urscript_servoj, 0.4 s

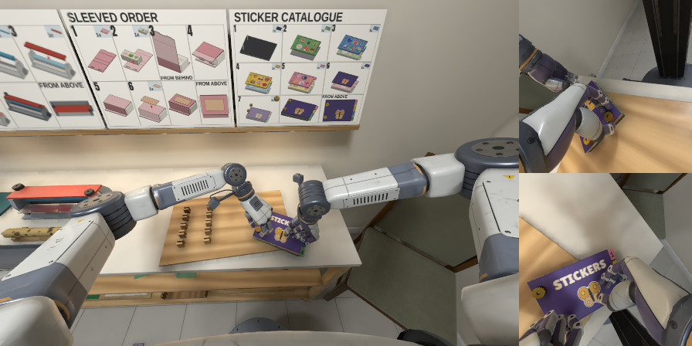R joints 90 42 -118 123 73 -69 167, 394 -122 50, -7 56 -82, 11 -82 -57, 12, tips 15 33 124, 24 60 125, 6 60 125, -10 40 66, -21 39 59. L joints 63 24 -82 90 102 -73 -72, 421 -10 48, -3 -1 -100, 66 75 -3, 26, tips 15 -26 124, 24 -68 126, 6 -67 125, -10 -40 63, -21 -39 59. Torso joints 729. Base. Head -3 45. Camera 129 -3 622, 70 -3 -71, -4 -100 0
servoj([1.5767, 0.7263, -2.0636, 2.1466, 1.2804, -1.2050, 2.9220]) # right
rq_move(222) # right
set_thumb([0.015, 0.033, 0.124]) # right
set_index([0.024, 0.060, 0.125]) # right
set_middle([0.006, 0.060, 0.125]) # right
set_ring([-0.010, 0.040, 0.066]) # right
set_little([-0.021, 0.039, 0.059]) # right
servoj([1.0921, 0.4108, -1.4225, 1.5638, 1.7800, -1.2817, -1.2645]) # left
rq_move(185) # left
set_thumb([0.015, -0.026, 0.124]) # left
set_index([0.024, -0.068, 0.126]) # left
set_middle([0.006, -0.067, 0.125]) # left
set_ring([-0.010, -0.040, 0.063]) # left
set_little([-0.021, -0.039, 0.059]) # left
set_torso([0.729])
set_base([0.000, 0.000, 0.0000])
set_head([-0.0442, 0.7940])

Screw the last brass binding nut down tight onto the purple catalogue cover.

servoj([1.5647, 0.7279, -2.0681, 2.1387, 1.2740, -1.1903, 2.9152]) # right
rq_move(201) # right
set_index([0.024, 0.065, 0.127]) # right
set_middle([0.006, 0.071, 0.128]) # right
servoj([0.9288, 0.5965, -1.3376, 1.9231, 1.1908, -0.9463, -0.2424]) # left
rq_move(186) # left
set_index([0.024, -0.067, 0.126]) # left
set_middle([0.007, -0.067, 0.125]) # left
set_ring([-0.010, -0.040, 0.066]) # left
set_little([-0.021, -0.039, 0.060]) # left
set_base([0.000, 0.000, 0.0001])
